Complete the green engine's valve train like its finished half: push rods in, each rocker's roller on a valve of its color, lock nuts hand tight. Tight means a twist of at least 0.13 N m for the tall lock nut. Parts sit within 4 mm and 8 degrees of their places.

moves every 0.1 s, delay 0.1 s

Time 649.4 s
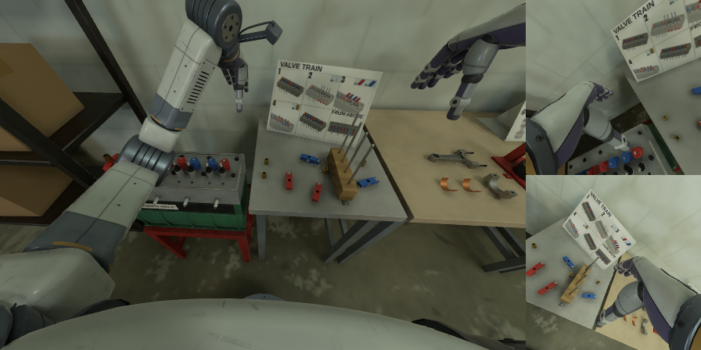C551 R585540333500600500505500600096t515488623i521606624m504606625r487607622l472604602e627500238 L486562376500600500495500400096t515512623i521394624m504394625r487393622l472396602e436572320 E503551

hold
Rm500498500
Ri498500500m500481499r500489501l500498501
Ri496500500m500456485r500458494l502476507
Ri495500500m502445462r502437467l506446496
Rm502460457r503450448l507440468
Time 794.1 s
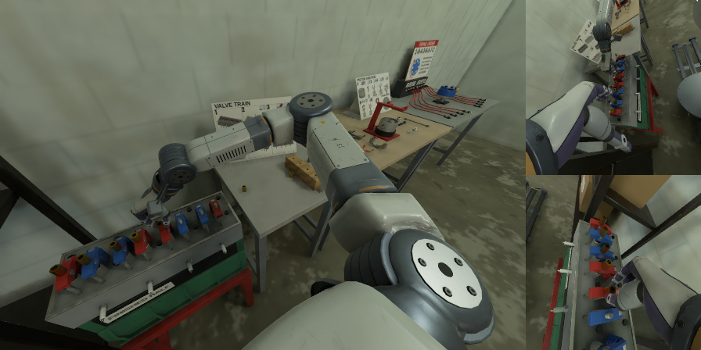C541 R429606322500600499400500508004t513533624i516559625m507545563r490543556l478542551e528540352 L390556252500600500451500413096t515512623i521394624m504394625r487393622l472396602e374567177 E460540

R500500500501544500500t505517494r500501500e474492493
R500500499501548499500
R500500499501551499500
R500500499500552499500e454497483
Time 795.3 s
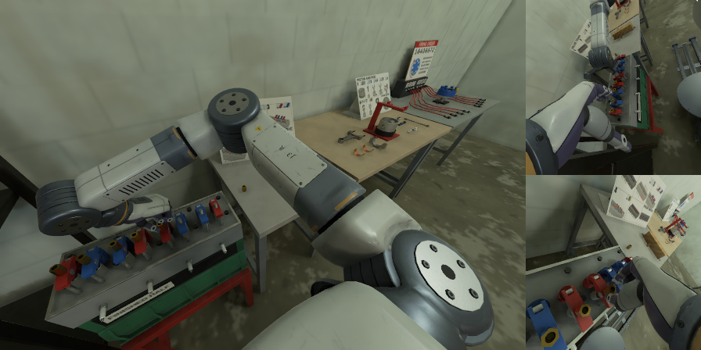C541 R430606322500600500559500581004t514533624i516560626m507545563r490543556l478542551e487534331 L390556252500600500451500413096t515512623i521394624m504394625r487393622l472396602e374567177 E460540

R499500499500503499500t500499500i500501500
R500500499500489500500t500497500i499503500
R500500500500477500500t500495500i499504499
R500500500500463500500t501495500i500505499m500498503r500498503l500498504
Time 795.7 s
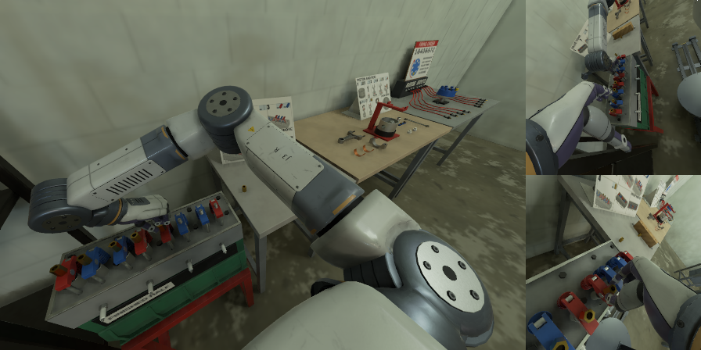C541 R430606322500600500553500585008t514531624i515563626m507545563r490543556l478542551e489533331 L390556252500600500451500413096t515512623i521394624m504394625r487393622l472396602e374567177 E460540

R500500500500453500500t501498500i500503499m500499504r500499503l500499503e525486514
R501500500500449500500i500501500m500499507r500498506l501498506
R501499500500448500500m500500504r500500504l501499504e536489519
R500499500500447500500m500498504r500500504l500500503
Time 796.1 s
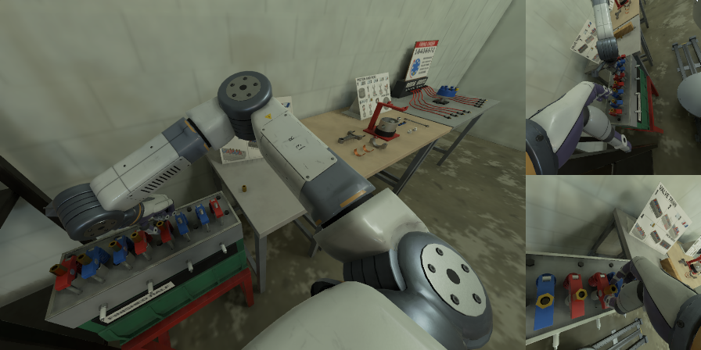C541 R430606322500600500479500598012t515528624i515566625m507544569r490541562l479539557e501527338 L390556252500600500451500413096t515512623i521394624m504394625r487393622l472396602e374567177 E460540

R500500500500448500500m499499504r500500502l500500502e543499521
R500501500499448500500r500500502l500500502
R500500500499449500500e543505517
R500499501499453501500m500501502r500499501
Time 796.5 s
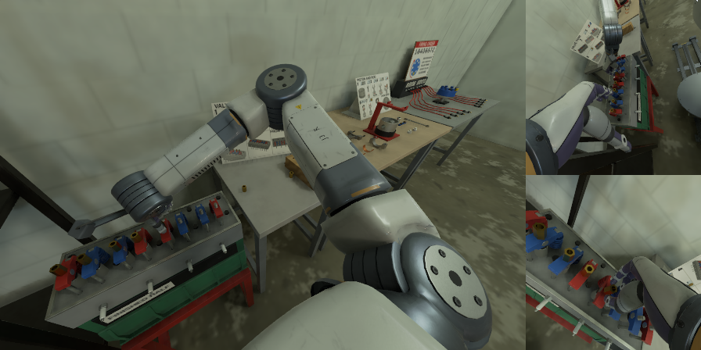C541 R430606321501600500417501555011t515528624i515566625m506542573r490541564l478539559e518528346 L390556252500600500451500413096t515512623i521394624m504394625r487393622l472396602e374567177 E460540

R500500501499457501500r500499501e526498506
R500501501499461500500
R499499501499465501500r500500501
R499499501499468501500r500500501
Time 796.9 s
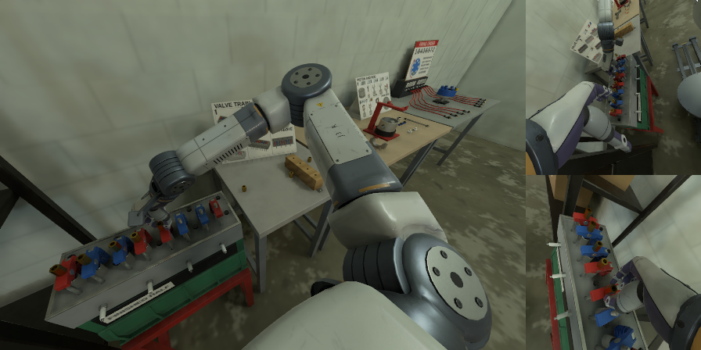C541 R430606321501600500400501500012t515528624i515566625m506543574r490541565l478539559e527528349 L390556252500600500451500413096t515512623i521394624m504394625r487393622l472396602e374567177 E460540

R499500501500468501500e507533510
R499500500500466500500e504552512
R500501501500464500500e500555509
R501501502500460500500
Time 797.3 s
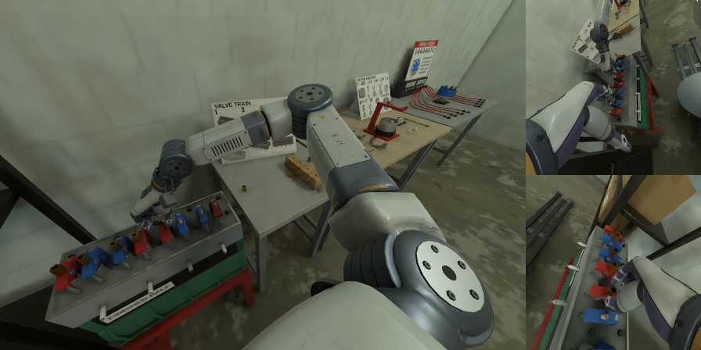C541 R429605321500600500412500453012t515528624i515566625m506543574r490540566l478539559e528546352 L390556252500600500451500413096t515512623i521394624m504394625r487393622l472396602e374567177 E460540

R500501501500455500500
R499500499500451500500
R499500499500449500500e460512489
R499501499500447500500
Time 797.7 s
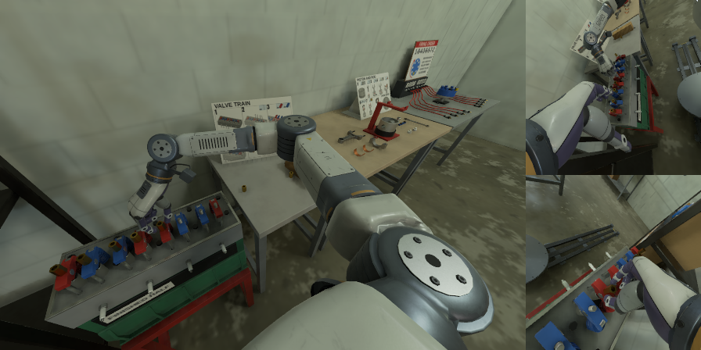C541 R430605321500600500463500407012t515528624i515566625m506543574r490540566l478539559e516556350 L390556252500600500451500413096t515512623i521394624m504394625r487393622l472396602e374567177 E460540

R499500500500447500500
R500500500501451499500t500504500i500496500e454498478
R500500500501460499500
R500500500501471499500t500504500i500496500
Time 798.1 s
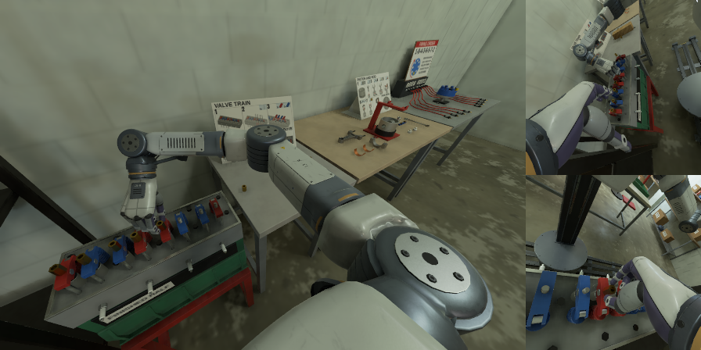C541 R430605321500600499525499403009t515529624i515564625m506543574r490540566l478539559e498557342 L390556252500600500451500413096t515512623i521394624m504394625r487393622l472396602e374567177 E460540

R500501500502483499500t500499500i500495500
R500500500502491500500
Ri500495500
R500500501501499500500t501504499i501496499
